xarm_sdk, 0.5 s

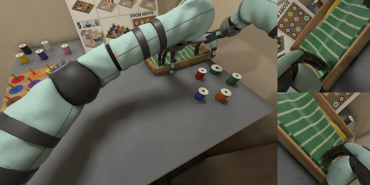R 725 -291 32, -16 -8 -98, 90 40 -18, 69, tips 13 -2 105, 18 79 106, 3 80 105. L 648 -114 32, -16 -5 -99, -94 -28 17, 68, tips 12 1 104, 18 -80 106, 3 -80 106. Base. Head 0 28. Camera 305 -2 314, 60 0 -80, 0 -100 0
right.set_servo_cartesian([724.5, -290.9, 32.5, -169.7, 0.2, 114.0])
right.set_gripper_position(725)
right.move_thumb(12.6, -1.7, 104.5)
right.move_index(17.9, 79.5, 105.6)
right.move_middle(3.2, 79.8, 105.1)
left.set_servo_cartesian([648.0, -113.8, 32.4, 170.4, -0.3, -73.3])
left.set_gripper_position(722)
left.move_thumb(12.4, 1.1, 104.4)
left.move_index(18.1, -80.0, 105.5)
left.move_middle(3.2, -79.9, 105.5)
base.move(0.0, 0.0, 0.0)
head.move(0.0, 28.0)

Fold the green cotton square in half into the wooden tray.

right.set_servo_cartesian([723.5, -290.7, 22.0, -169.7, 0.2, 114.0])
right.set_gripper_position(724)
right.move_thumb(12.7, -1.6, 104.5)
right.move_index(17.9, 79.7, 105.5)
right.move_middle(3.2, 80.0, 105.1)
left.set_servo_cartesian([647.8, -114.3, 22.1, 170.4, -0.2, -73.2])
left.set_gripper_position(721)
left.move_thumb(12.5, 1.0, 104.4)
left.move_index(18.0, -80.3, 105.5)
left.move_middle(3.2, -80.1, 105.5)
base.move(0.1, -0.1, 0.0)
